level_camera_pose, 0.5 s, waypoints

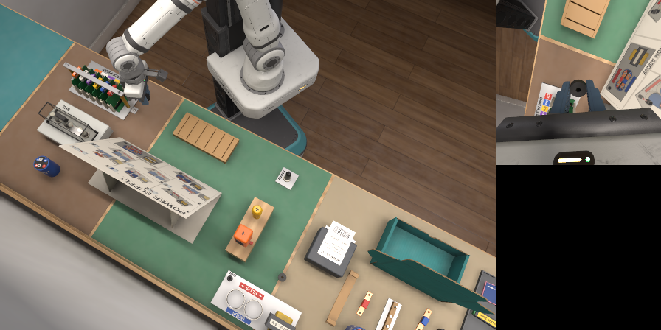R -324 1071 576, 1 100 -2, -7 -2 -100, 24. Base. Camera 2080, 0 95 31, 100 0 0
R419768394501600498493498400024 B500500500

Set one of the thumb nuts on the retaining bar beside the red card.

R391775408500600499499499400000
